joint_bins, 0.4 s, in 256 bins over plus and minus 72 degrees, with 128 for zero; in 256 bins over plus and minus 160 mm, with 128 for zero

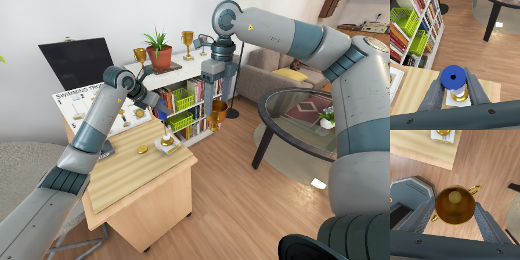R joints 108 50 -85 109 -73 103 -142, 543 -274 336, 0 0 -100, 41 -91 -1, 80. L joints 62 1 -39 87 -133 93 2, 729 -112 242, 36 -50 -78, -81 -59 0, 39. Torso joints 653. Camera 135 -33 636, 70 -27 -66, -36 -93 0

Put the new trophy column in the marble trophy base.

128 128 128 128 128 128 128 140 126 127 129 128 126 127 127 58 128
